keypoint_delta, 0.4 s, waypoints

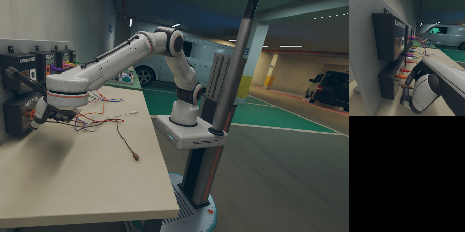R -412 302 583, -56 82 9, -13 -19 97, 0, tips 26 51 155, 26 79 157, 9 64 89, -14 61 79, -32 60 72. Base. Camera 1210, 6 31 95, 98 -18 0

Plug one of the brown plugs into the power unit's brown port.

R492500498501501496499499504t501509496i502491495m500500500r500500500l501500500 B500500500
